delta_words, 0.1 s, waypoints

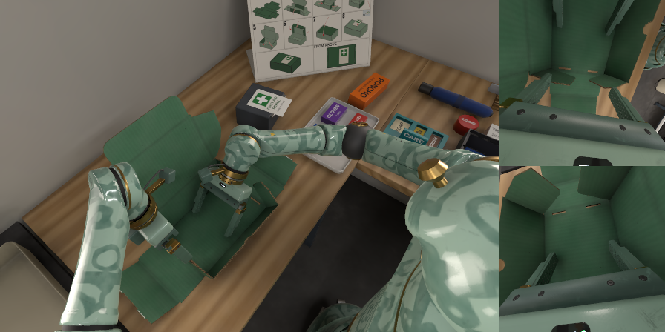R -108 706 327, -40 75 -52, -79 0 61, 96. L -185 626 244, 19 98 -2, 71 -15 -69, 108. Base. Camera 724, -2 82 57, 100 2 0

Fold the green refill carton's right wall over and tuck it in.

R left 2 down 11 near 1 tipaway 1 open 1 L right 12 down 15 near 11 tipaway 2 close 1 B500500499
